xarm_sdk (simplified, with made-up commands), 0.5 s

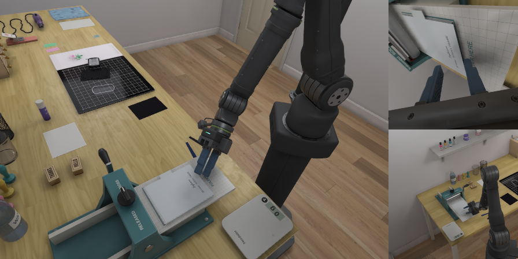R 325 -342 97, 72 -24 -65, -49 49 -72, 38. Camera 754 -318 671, -72 -10 -69, -19 98 6
arm.set_servo_cartesian([324.7, -341.6, 97.1, -131.9, 13.8, -120.2])
arm.set_gripper_position(296)

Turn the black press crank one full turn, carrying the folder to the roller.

arm.set_servo_cartesian([320.7, -338.6, 110.5, -134.0, 14.4, -120.1])
arm.set_gripper_position(326)
